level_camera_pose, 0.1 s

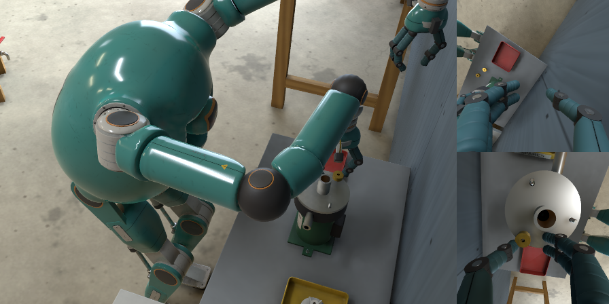R 248 908 799, 1 100 -1, -99 1 12, 38, tips 0 -31 147, 12 23 147, -12 24 147. L 430 724 972, 0 100 0, 98 0 18, 41, tips 0 30 145, 12 -29 146, -12 -29 146. Base. Camera 1098, 1 73 69, 100 -1 0
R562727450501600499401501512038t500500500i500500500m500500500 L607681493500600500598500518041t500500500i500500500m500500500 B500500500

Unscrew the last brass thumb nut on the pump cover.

R561727452501600499400501499026t500512497 L607681493500600500598500518042
